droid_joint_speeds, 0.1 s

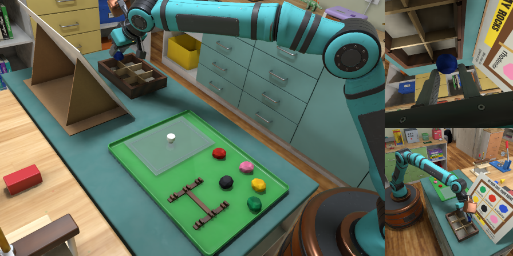R joints 31 33 66 -19 45 31, 928 -588 108, 38 -50 -78, 80 60 1, 32. Base. Camera 910 406 600, -22 -74 -63, -98 18 12

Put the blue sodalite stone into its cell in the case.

[0.01, 0.13, -0.10, -0.07, 0.09, 0.14, 0.80, 0.000, 0.000, 0.00]
